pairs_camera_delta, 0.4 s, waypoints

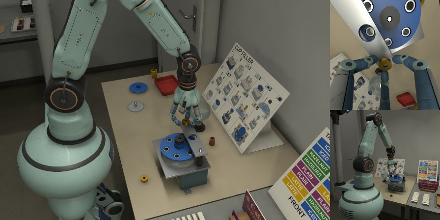R 76 37 1147, 2 78 62, -73 -41 54, 37, tips 0 -26 147, 23 13 146, -23 13 147. Base. Camera 1727, -2 -78 -62

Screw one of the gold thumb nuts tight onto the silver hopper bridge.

position x=+0 y=+0 z=+0 rotation rx=-0.5 ry=-27.2 rz=-21.5 grip=-22 thumb thumb_x=+0 thumb_y=+13 thumb_z=-3 index index_x=-13 index_y=-7 index_z=-3 middle middle_x=+15 middle_y=-7 middle_z=-4 | base forward=+0 left=+0 turn_left=+0.0
